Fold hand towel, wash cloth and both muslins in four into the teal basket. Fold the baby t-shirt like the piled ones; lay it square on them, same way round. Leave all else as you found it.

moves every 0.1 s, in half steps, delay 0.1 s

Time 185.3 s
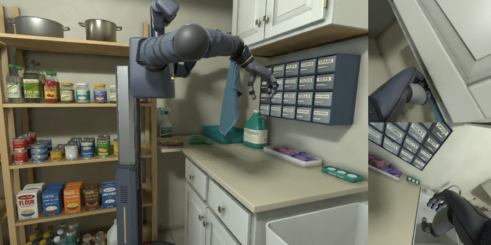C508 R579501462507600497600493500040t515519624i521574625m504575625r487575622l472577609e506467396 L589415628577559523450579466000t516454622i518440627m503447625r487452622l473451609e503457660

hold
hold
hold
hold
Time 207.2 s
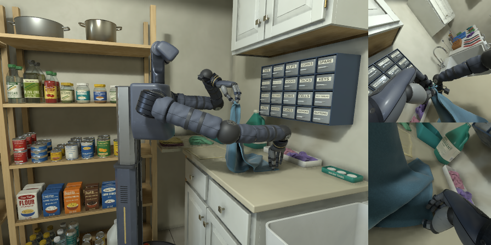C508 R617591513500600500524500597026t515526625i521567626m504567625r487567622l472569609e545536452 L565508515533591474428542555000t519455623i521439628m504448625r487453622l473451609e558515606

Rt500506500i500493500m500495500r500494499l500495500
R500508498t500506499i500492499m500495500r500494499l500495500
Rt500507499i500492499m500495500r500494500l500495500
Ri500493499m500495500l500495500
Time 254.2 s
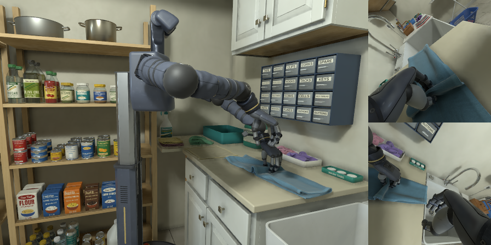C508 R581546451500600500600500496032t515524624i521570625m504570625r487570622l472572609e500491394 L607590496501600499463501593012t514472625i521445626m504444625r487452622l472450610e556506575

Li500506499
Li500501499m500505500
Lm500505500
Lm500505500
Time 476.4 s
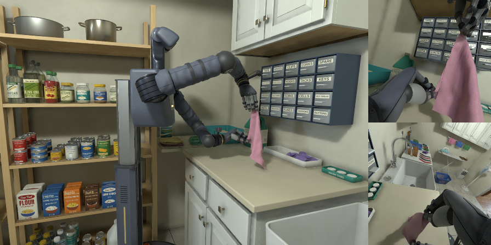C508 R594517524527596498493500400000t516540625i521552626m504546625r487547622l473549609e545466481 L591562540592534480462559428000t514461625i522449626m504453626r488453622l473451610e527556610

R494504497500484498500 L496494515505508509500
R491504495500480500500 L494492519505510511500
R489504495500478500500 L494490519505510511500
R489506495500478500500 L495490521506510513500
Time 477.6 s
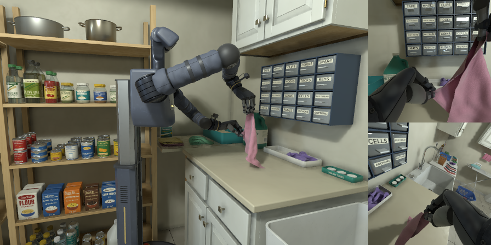C508 R589521522526596513543501410000t516541625i521551626m504546625r487547622l473549609e544463464 L587556553570563466430551449000t514461625i522449626m504452626r488453622l473451610e524539634

R489508493500470500500 L495474527508514517500
R487508494502470500500 L495474525508516517500
R487508496502470500500 L495472523508516517500
R489508495500468500500 L495472521508516519500
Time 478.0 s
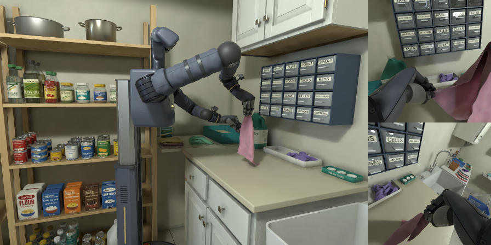C508 R586523521522596519562501422000t515541625i521551626m504547625r487547622l473549609e543463456 L585551558557573463419543460000t514460625i522449626m504452626r488453622l473451610e521528644

R489508493500468500500 L496470517508514519500e492440531
R489508493500470498500 L496468515506514519500
R489508493502470498500 L496468513508514517500
R489508495502470500500e489504461 L494468513508516517500
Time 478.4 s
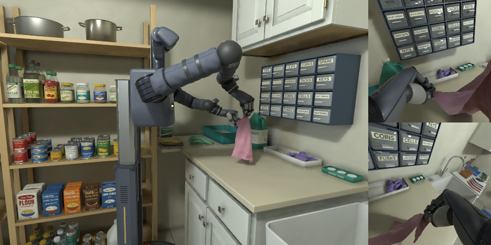C508 R584525520518596523579500438000t515541625i521551626m504547625r487547622l473549609e542464447 L584545562542582462410533472000t514460625i522449626m504451626r488453622l473451610e519516650

R489508495500470500500e487502463 L493468511506514517500
R489508495500470500500 L495470511506514517500
R491506495500472500500 L495474509508514517500
R491506495500472500500 L495476507508514517500
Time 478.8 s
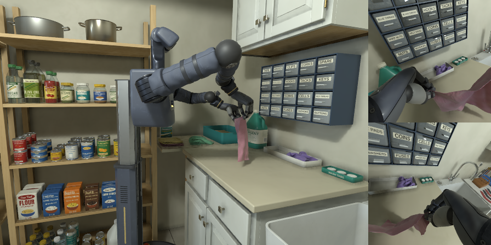C508 R581526519513595527591500458000t515541625i521551626m504547625r487547622l473549609e539465439 L582539564528589463404523484000t513460625i522449626m504451626r488453622l473451610e516508654

R491508495502472500500 L495478507506514517500
R491508495502474500500 L495478507506512515500
R492506497500476500500 L495478505506512515500
R492506497500478498500e489504477 L495480505506512515500
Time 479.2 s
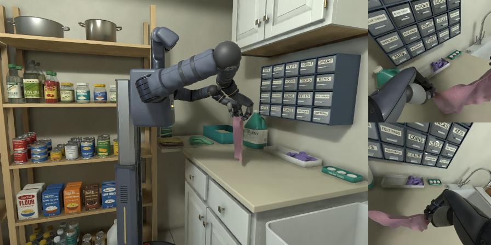C508 R579528518507595530597500477000t514541624i521551626m504547625r487547622l473549609e537468432 L580534566513593465401512494000t513460625i522449626m504451626r488453622l473451610e516503655

R492506497500478498500 L497482504506510513500
R494506497500480500500 L496484502505510511500
R494504497502482500500 L496486500505508509500
R496502497502488500500 L498492500503506506500
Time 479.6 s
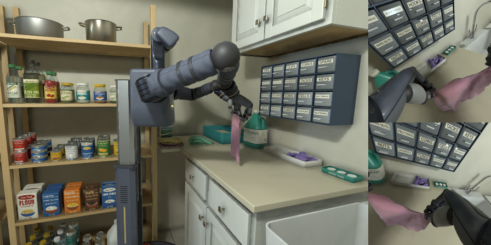C508 R577529518503595530600499492000t514541624i521551626m504548625r487547622l473549609e535470427 L579530567501595469400502502000t513460625i522449626m504451627r488453622l473451610e518501654

hold
hold
R500500502
hold
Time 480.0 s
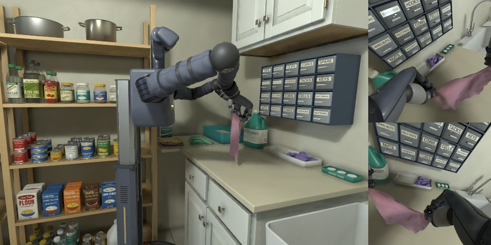C508 R577529517502595531600499496000t514541624i521551626m504548625r487547622l473549609e534471425 L579530567499595469400501504000t513460625i522449626m504451627r488453622l473451610e518501654

hold
hold
hold
L500498500
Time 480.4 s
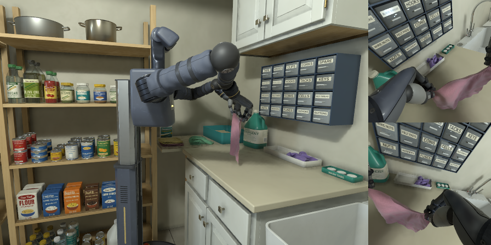C508 R577530517502595531600499496000t514541624i521551626m504548625r487547622l473549609e534471425 L579530567499595469400501504000t513460625i522449626m504451627r488453622l473451610e518501654

hold
hold
hold
hold
hold
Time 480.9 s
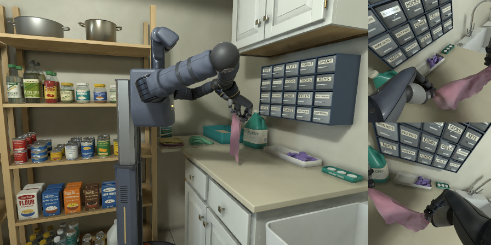C508 R577530517502595531600499496000t514541624i521551626m504548625r487547622l473549609e534471425 L579529567499595469400501504000t513460625i522449626m504451627r488453622l473451610e518501653

hold
hold
hold
hold
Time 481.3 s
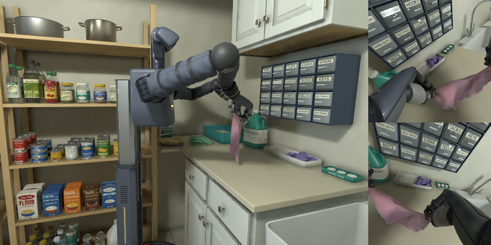C508 R577530517502595531600499496000t514541624i521551626m504548625r487547622l473549609e534471425 L579529567499595469400501504000t513460625i522449626m504451627r488453622l473451610e518501653

hold
hold
hold
hold
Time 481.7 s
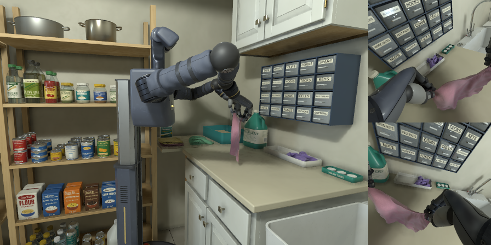C508 R577530517502595531600499496000t514541624i521551626m504548625r487547622l473549609e534471425 L579529567499595469400501504000t513460625i522449626m504451627r488453622l473451610e518501653

hold
hold
hold
R508508499 L508508501
R518516498 L518518502
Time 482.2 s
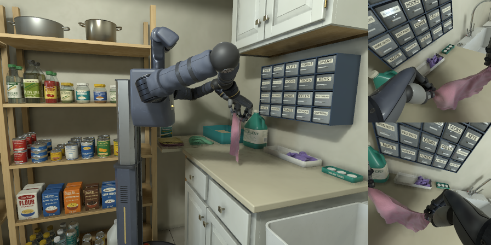C508 R577530517502595531600499496000t514541624i521551626m504548625r487547622l473549609e534471425 L579529567499595469400501504000t513460625i522449626m504451627r488453622l473451610e518501653

R524522497498500502500 L525522503500498502500
R528524495 L527524503
R530526496500500500500 L529526502
R530526496 L528526501498500498500
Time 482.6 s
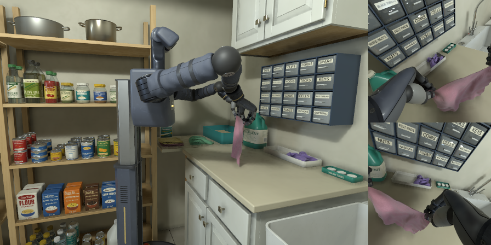C508 R583535517501595530600500496000t514541624i521551626m504548625r487547622l473549609e536474426 L584534567499595470400500503000t513460625i522449626m504451627r488453622l473451610e520502652

R530526496500500498500e507510505 L530526500
R530528498500500496500 L532528500500500496500
R532528500500500496500 L534528500
R534530498500500496500 L534530500500500496500
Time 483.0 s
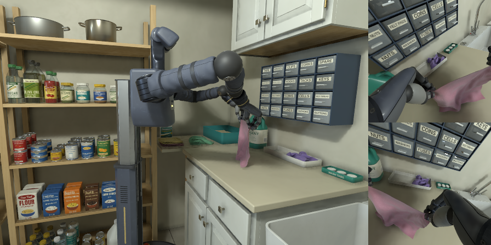C508 R589541516503595530600499496000t514541624i521551626m504548625r487547622l473549609e537477427 L591540567500595469400501504000t513460625i522449626m504451627r488453622l473451610e522505651

R536528498 L536528498
R534528498501500496500 L534528498501500496500
R534530498501500494500 L534528498501500494500
R534530498499500494500 L534530498
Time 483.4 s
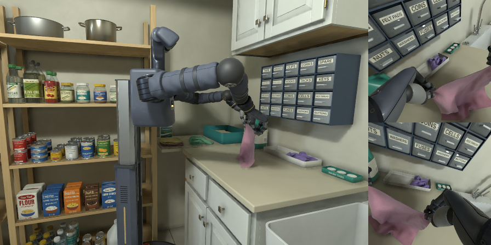C508 R597547516505595531600496496000t514541624i521551626m504548625r487547622l473549609e540482429 L599547567503595469400504504000t513460625i522449626m504451627r488453622l473451610e525508649

R534528498497500494500 L532530498499500494500e513508488
R532528498499500494500 L532528500501498494500
R530526500499500494500e507516511 L532524500501498494500
R530524498499500494500e508512513 L530524496501500494500
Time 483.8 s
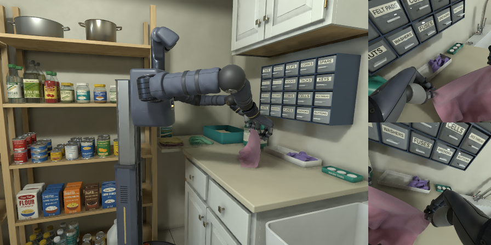C508 R604553516509595530600492496000t514541624i521551626m504548625r487547622l473549609e541487431 L607553567506595469400508503000t513460625i522449626m504451627r488453622l473451610e528511646

R530522498499502494500 L528524499501500494500
R526524499499502494500 L526522499501500494500
R524522499499500494500 L524520499499500494500
R522516497 L520518500499500494500
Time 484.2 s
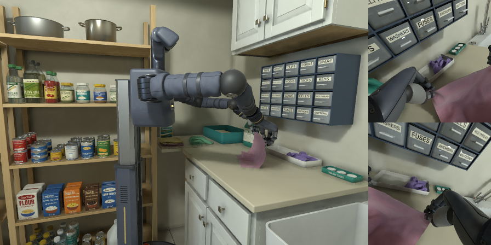C508 R611558515513595529599488496000t514541624i521551626m504548625r487547622l473549609e543491434 L613558566511595470401512504000t513460625i522449626m504451627r488453622l473451610e530514643

R512510499500500498500 L512512499
hold
hold
L498498500
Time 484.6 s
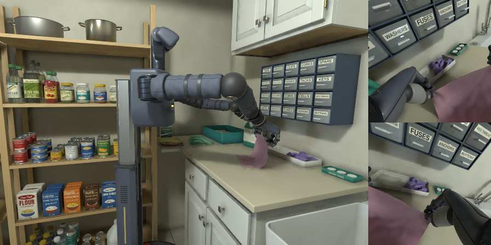C508 R613560515514595529599487496000t514541624i521551626m504548625r487547622l473549609e544493435 L615560566512595470401514503000t513460625i522449626m504451626r488453622l473451610e531516642

hold
hold
hold
hold
R487504506497500494500 L489502505501500496500
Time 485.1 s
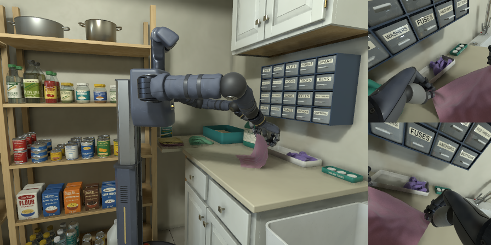C508 R613560515514595529599487496000t514541624i521551626m504548625r487547622l473549609e544493435 L615560566512595470401514503000t513460625i522449626m504451626r488453622l473451610e531516642

R475508511497500490500 L477506509501500490500
R467510512498502486500 L471510512501502488500
R467510512498502484500 L469512510500502486500
R465516510498502484500e500518502 L469516510502502484500
